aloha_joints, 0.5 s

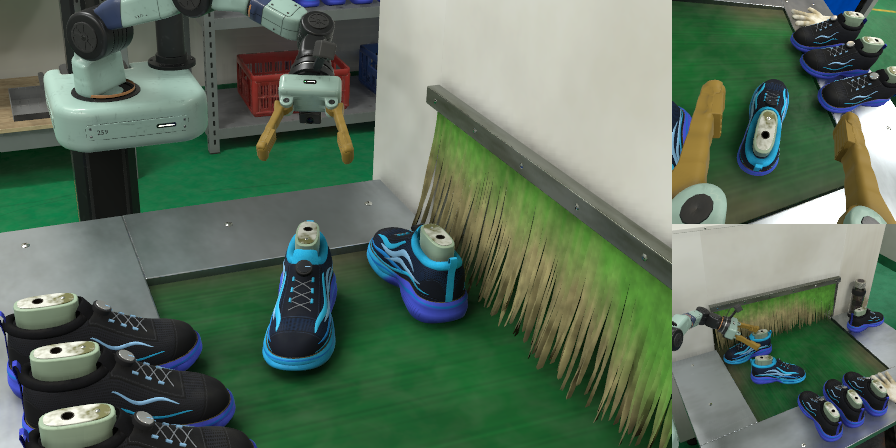R joints -45 58 53 -68 62 -81, 524 207 216, 81 -35 -47, -39 -92 0, 100. Torso joints 613. Camera 1631 -173 710, -83 32 -46, 35 94 2
[-0.790, 1.010, 0.918, -1.192, 1.083, -1.406, 1.00, 0.613]

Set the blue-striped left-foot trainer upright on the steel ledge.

[-0.790, 1.001, 0.911, -1.184, 1.090, -1.424, 1.00, 0.564]
